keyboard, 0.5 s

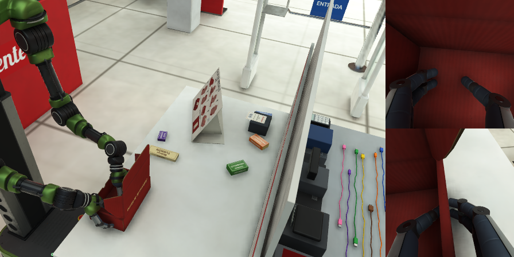R -288 1233 792, 59 75 -29, -40 -4 -92, 3, tips 0 -16 143, 12 4 145, -12 4 146. L -228 1239 965, 38 92 -6, -33 7 -94, 43, tips 0 30 145, 12 -30 146, -12 -30 146. Base. Camera 1261, 4 65 76, 100 -6 0

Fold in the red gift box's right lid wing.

R> z9 thumb 0 -21 7 index 0 21 8 middle 0 22 8 L> z2 thumb 0 1 1
